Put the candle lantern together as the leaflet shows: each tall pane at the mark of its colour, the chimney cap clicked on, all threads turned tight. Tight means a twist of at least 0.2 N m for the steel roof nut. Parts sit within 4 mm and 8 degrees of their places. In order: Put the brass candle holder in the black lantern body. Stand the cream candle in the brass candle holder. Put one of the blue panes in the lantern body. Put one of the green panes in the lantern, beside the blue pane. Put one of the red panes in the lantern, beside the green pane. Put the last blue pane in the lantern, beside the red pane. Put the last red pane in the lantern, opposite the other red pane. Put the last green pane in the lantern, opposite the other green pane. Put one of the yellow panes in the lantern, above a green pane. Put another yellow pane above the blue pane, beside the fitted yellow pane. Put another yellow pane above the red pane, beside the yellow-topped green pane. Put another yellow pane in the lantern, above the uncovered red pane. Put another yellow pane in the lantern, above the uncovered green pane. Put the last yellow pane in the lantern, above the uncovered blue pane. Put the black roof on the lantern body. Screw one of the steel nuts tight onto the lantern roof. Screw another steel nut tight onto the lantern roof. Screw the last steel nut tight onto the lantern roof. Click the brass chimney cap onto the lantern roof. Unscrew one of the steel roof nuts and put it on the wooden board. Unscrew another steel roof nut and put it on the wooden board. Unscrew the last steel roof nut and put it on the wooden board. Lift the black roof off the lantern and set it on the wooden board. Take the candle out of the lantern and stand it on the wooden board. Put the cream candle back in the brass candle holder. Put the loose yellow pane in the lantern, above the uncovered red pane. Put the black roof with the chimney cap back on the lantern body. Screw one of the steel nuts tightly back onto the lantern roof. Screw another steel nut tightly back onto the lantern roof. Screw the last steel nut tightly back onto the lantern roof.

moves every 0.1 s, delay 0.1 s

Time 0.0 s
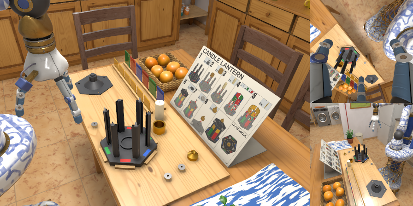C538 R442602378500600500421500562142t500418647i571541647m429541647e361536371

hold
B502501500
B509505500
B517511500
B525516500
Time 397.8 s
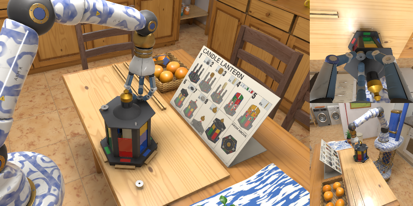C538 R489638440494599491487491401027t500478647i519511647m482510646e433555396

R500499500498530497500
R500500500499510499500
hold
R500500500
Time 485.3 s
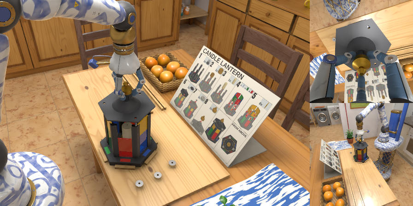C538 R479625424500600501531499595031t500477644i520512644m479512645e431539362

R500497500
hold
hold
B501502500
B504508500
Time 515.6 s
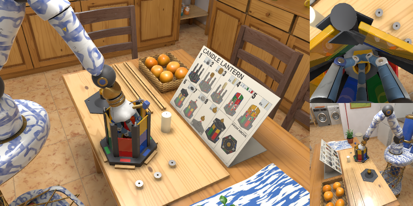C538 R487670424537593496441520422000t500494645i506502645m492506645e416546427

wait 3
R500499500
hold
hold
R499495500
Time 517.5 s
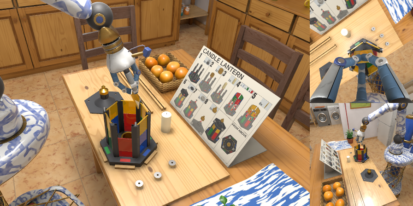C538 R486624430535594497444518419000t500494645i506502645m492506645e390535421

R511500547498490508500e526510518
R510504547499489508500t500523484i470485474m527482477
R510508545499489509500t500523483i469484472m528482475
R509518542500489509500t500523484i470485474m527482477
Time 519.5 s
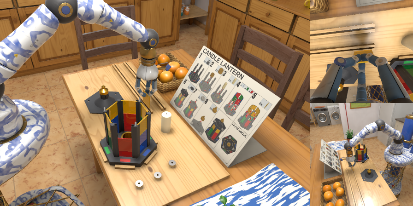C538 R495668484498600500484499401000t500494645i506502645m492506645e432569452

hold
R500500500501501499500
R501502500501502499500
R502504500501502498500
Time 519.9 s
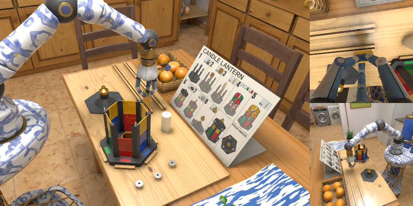C538 R495668484498600500483500402000t500494645i506501645m492506645e432569452

R502505500
R500505500e503501497
R500506500
R500506500500501500500
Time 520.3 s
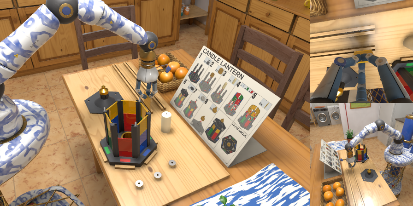C538 R496671484500600501481501402000t500494645i506501645m492506645e432569451

R500500500500500500500t500519487i474487479m523485482
R500499500t500520487i473487478m524484481
Rt500520486
hold
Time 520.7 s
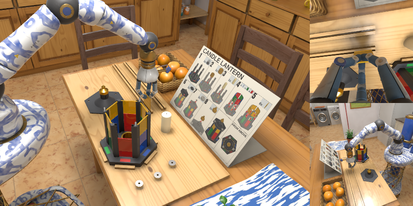C538 R496671484500600501481501402000t500494645i506501645m492506645e433570451

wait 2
Rt500518488i476488481m522486483
R499499499500501500500t500518489m521486484
R498499499
R499501500
R500504500
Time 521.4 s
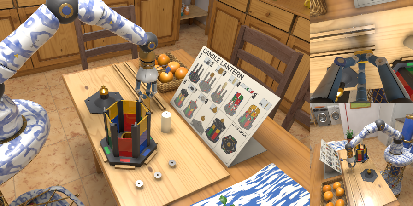C538 R495671484500600501481501402000t500494645i506501645m492506645e432569451

R500505500
R500505500
R500505500
R500505500
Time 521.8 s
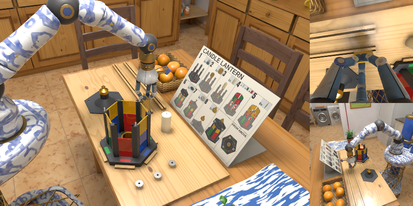C538 R495673484500600501481501402000t500493645i506501645m492506645e433570451

R499506500
R499504500
R500499500t500521486i473487478m524484481
Rt500522485i472486476m526484479
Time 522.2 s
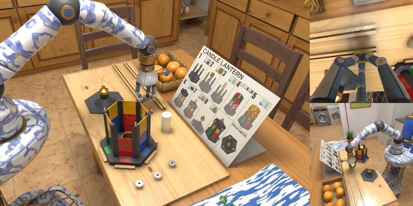C538 R495675484500600501481501402000t500494645i506501645m492506645e433571452

R500500500
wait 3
Rt500518489i476488482m521486484
Rt500507496i490495494m509494495
Rt500499500i501500500m500500501
Rt500499500i501501500m499501500
Rt500499500i501501500m499501500
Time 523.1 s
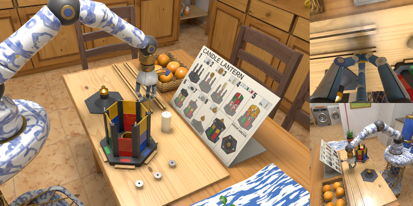C538 R495674484500600501481501402003t500492646i508501646m491507646e433571452

Rt500499499i501501499m499501499
Rt500495500i504503500m496502500
Rt500491500i508506500m491504500
Rt500491501i508507501m491504501
Rm495502501
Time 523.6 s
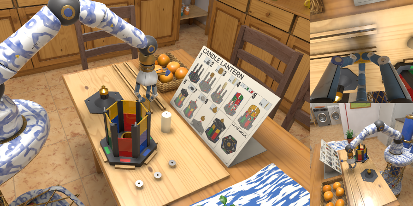C538 R495674484500600501481501402012t500487646i512504645m487509645e433571452

Rm499500501
Rt500499500m501499500
Rt500499500
Rm501499500
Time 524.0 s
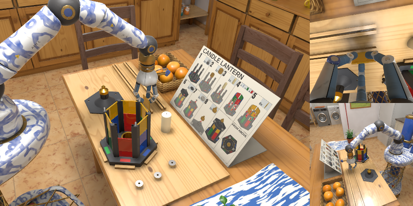C538 R495674484500600501481501402024t500481647i517509646m482511646e433571452

hold
hold
R500499500
R500493500
R500486500t500498500i502502500m498501500
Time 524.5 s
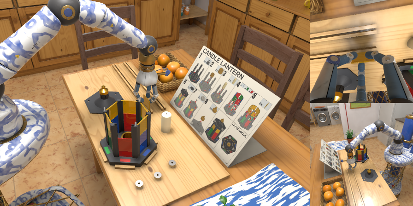C538 R495674484500600501481501402024t500480647i517509646m483510646e433571452

R501474498500499500500t500492500i507505500m493504500
R503463495501497500500t500487500i511507500m488506500
R508463485503487500500t500486500i512507500m488507500
R514468474504476499500t500491500
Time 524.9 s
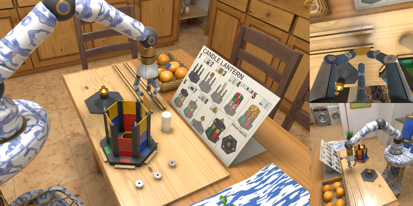C538 R496663483500600502483502402037t500473647i523513646m477513646e430566449

R517477467505470498500
R518484466506467498500
R518488465507466497500
R519489464507466496500
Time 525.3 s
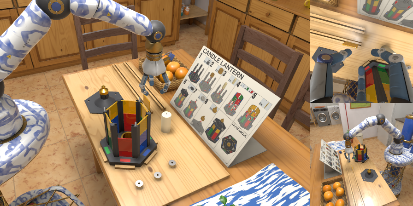C538 R503652470501600509526509404056t500464647i531518646m469518646e432561437

R519490464506467495500
R518495465506468494500
R515508470505472494500
R512521476504478495500
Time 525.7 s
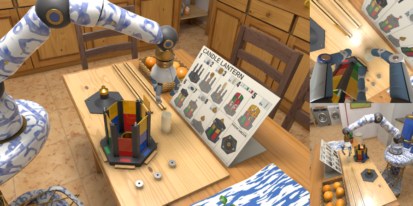C538 R512649455501598519570513430056t500464647i531518646m469518646e437562423

R508523487502487497500
R502518495
R499510499
hold
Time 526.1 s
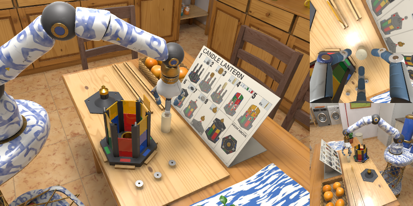C538 R515657448501597523584512447056t500464647i531518646m469518646e441567417

R500500500
hold
hold
hold
R500504500
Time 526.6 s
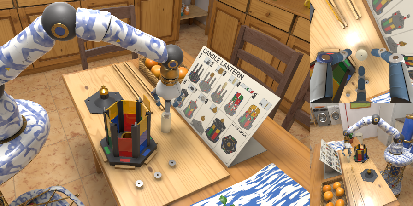C538 R515658448501597522584511447056t500464647i531518646m469518646e441567417

R500509500t500503500i498499500m502499500
R500516500t500509500i493496500m507496500
R499521500t500512500i490494500m510494500
R499518500t500502500i498499500m501499500
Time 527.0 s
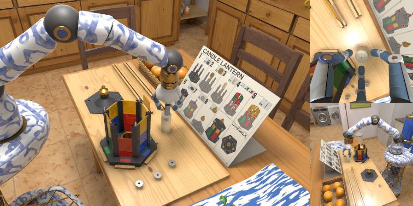C538 R515663448501597522584512447047t500470647i528516646m472516647e442569417

R499511500t500508497i489494496m511494496e503504495
R500505500t500518492i478487489m523487489e502503495
Rt500528486i467481479m533481479e500501498
Rt500528485i466481477m534481477
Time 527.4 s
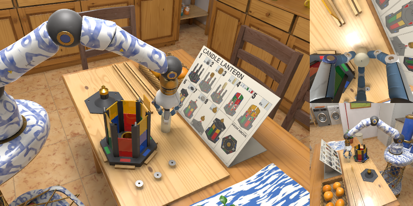C538 R515668448501597522584511447033t500476645i522512645m479512645e444571416

hold
R500500500t500526486i468481478m533481478
Ri468481479
Rt500525487m532482479
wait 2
R500493500i468482480
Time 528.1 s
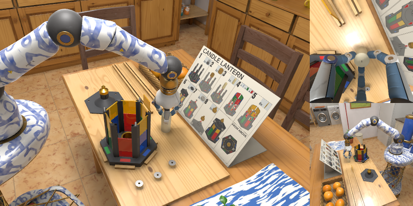C538 R515668448501597522584511447032t500477645i521512645m479512645e444571416

R500484500
R500471500i469482480m531483480
R500461500
R500452499
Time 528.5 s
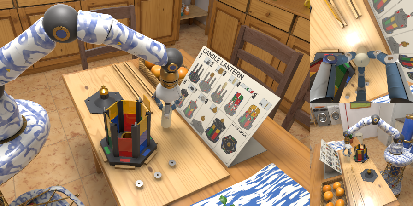C538 R515659448501597522584511447032t500477645i521512645m479512645e442568416

R498448498t500524488i469483480m531483481
R493448495
R488449492m530483481
R481453488t500523489i470482481
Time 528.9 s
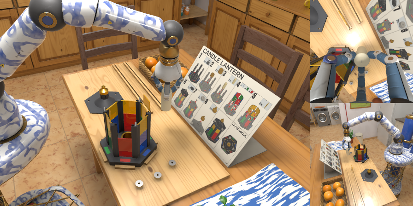C538 R513636446502597522584511447032t500477645i521513645m479512645e435560416

R475457484i471483481m530484481
R468465479t500522489i471483482
R462475475
R458486473i472484483m529484483
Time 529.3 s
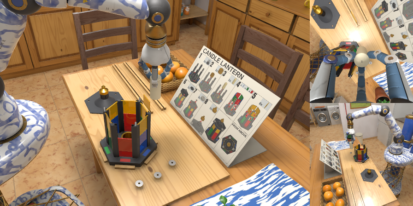C538 R501619438502597522584511447032t500477645i521513645m479512645e422549413

R456496472501500501500
R460512474t500521490m529485483
R468528479i473484483
R482541488499500501500m528485483
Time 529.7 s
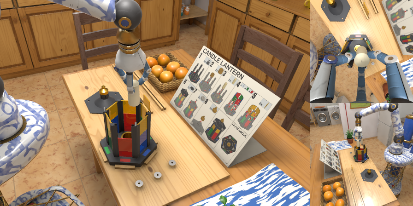C538 R483621427502597524584511447032t500477645i521513645m479513646e405540410

R493548496i473484484
R498548499t500520490
R499542500e517508492
R499531500
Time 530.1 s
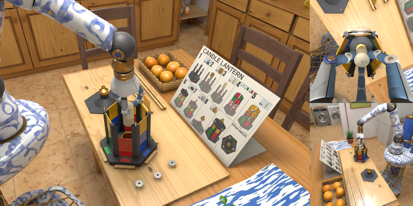C538 R480642425501597523584512447032t500477645i521513645m479513645e408541409

R499519499
R499509500
hold
hold
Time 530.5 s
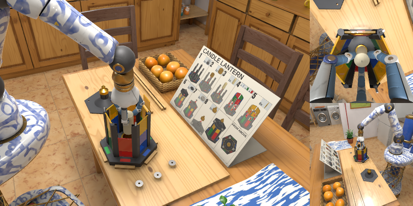C538 R480649425501597523584512447032t500477645i521513645m479513645e412543407

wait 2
R500501500
R500503499499500500500
R499504499
R498505499499500500500
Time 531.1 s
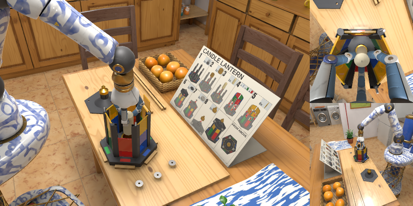C538 R480650424501597522584511447032t500477645i521513645m479513645e413543407

R498505499499500500500
R499505499499500500500
R500505499
R500505500m529486483
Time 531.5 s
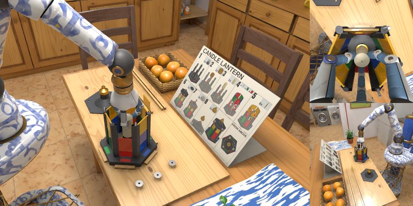C538 R480652424501598521584510446032t500477645i521513645m479513645e413544407

R500505500
R499505500
R499505500
R500505500
